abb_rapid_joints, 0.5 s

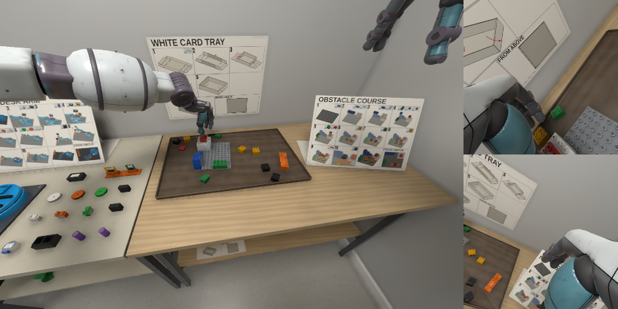R joints 134 63 -55 119 -94 106 -129, 601 -296 468, 0 0 -100, 100 0 0, 119, tips 21 -14 152, 30 130 154, 6 130 155. L joints 140 39 -118 94 72 -45 50, 879 148 106, 3 3 -100, -96 27 -2, 52, tips 21 -22 153, 30 -94 155, 5 -94 155. Torso joints 347. Base. Head 2 41. Camera 245 3 504, 75 2 -66, 3 -100 0
T_ROB_R: MoveAbsJ [134.5,63.4,-55.0,118.5,-94.3,105.7,-128.9], vmax, fine, tool0;
T_ROB_R: g_MoveTo 119.0;
T_ROB_R: Set_thumb [21.3,-13.6,151.9];
T_ROB_R: Set_index [30.0,129.6,153.6];
T_ROB_R: Set_middle [5.7,130.3,154.5];
T_ROB_L: MoveAbsJ [140.4,39.4,-118.2,93.9,71.6,-44.8,49.7], vmax, fine, tool0;
T_ROB_L: g_MoveTo 52.4;
T_ROB_L: Set_thumb [21.4,-21.7,153.1];
T_ROB_L: Set_index [29.6,-94.4,154.8];
T_ROB_L: Set_middle [5.5,-94.5,154.6];
Set_torso [347.0];
Set_base [0.0,0.0,0.0];
Set_head [1.8,41.3];

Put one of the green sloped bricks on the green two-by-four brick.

T_ROB_R: MoveAbsJ [134.4,63.5,-55.0,118.6,-94.3,105.6,-128.9], vmax, fine, tool0;
T_ROB_R: Set_thumb [21.2,-13.5,151.9];
T_ROB_L: MoveAbsJ [133.3,37.9,-109.3,82.3,98.7,-40.5,-7.4], vmax, fine, tool0;
T_ROB_L: g_MoveTo 53.0;
T_ROB_L: Set_thumb [21.6,-21.7,153.1];
T_ROB_L: Set_index [29.6,-94.3,154.6];
T_ROB_L: Set_middle [5.5,-94.0,154.5];
Set_base [0.0,0.1,0.0];
